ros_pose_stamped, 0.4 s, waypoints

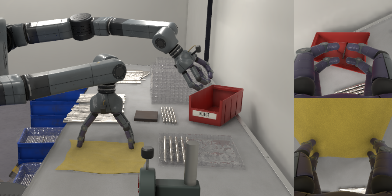R 585 -307 16, 0 0 -100, -100 0 0, 151, tips 22 -88 176, 22 88 176, -22 88 176, -22 -88 176. L 979 53 157, 73 -3 -68, -32 -90 -31, 17, tips 22 18 156, 22 -18 156, -22 -18 156, -22 18 156. Camera 711 -1650 521, 1 97 -25, 100 0 3
right_pose: {position: {x: 0.5848, y: -0.3071, z: 0.0162}, orientation: {x: -0.706, y: 0.709, z: -0.001, w: 0.000}}
right_gripper: {position: 0.1513}
right_thumb: {thumb_x: 0.0223, thumb_y: -0.0877, thumb_z: 0.1758}
right_index: {index_x: 0.0221, index_y: 0.0881, index_z: 0.1757}
right_middle: {middle_x: -0.0221, middle_y: 0.0880, middle_z: 0.1757}
right_ring: {ring_x: -0.0221, ring_y: -0.0885, ring_z: 0.1758}
left_pose: {position: {x: 0.9789, y: 0.0527, z: 0.1566}, orientation: {x: -0.891, y: 0.214, z: -0.393, w: 0.078}}
left_gripper: {position: 0.0173}
left_thumb: {thumb_x: 0.0221, thumb_y: 0.0184, thumb_z: 0.1556}
left_index: {index_x: 0.0221, index_y: -0.0182, index_z: 0.1558}
left_middle: {middle_x: -0.0221, middle_y: -0.0182, middle_z: 0.1559}
left_ring: {ring_x: -0.0221, ring_y: 0.0179, ring_z: 0.1562}

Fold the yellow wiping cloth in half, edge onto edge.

right_pose: {position: {x: 0.5841, y: -0.2737, z: 0.0128}, orientation: {x: -0.706, y: 0.708, z: 0.001, w: 0.001}}
right_thumb: {thumb_x: 0.0221, thumb_y: -0.0874, thumb_z: 0.1760}
right_index: {index_x: 0.0221, index_y: 0.0872, index_z: 0.1761}
right_middle: {middle_x: -0.0221, middle_y: 0.0872, middle_z: 0.1761}
right_ring: {ring_x: -0.0221, ring_y: -0.0883, ring_z: 0.1760}
left_pose: {position: {x: 0.9033, y: 0.0180, z: 0.1692}, orientation: {x: -0.900, y: 0.320, z: -0.286, w: 0.084}}
left_gripper: {position: 0.0169}
left_thumb: {thumb_x: 0.0221, thumb_y: 0.0183, thumb_z: 0.1556}
left_index: {index_x: 0.0221, index_y: -0.0180, index_z: 0.1558}
left_middle: {middle_x: -0.0221, middle_y: -0.0183, middle_z: 0.1558}
left_ring: {ring_x: -0.0221, ring_y: 0.0180, ring_z: 0.1561}
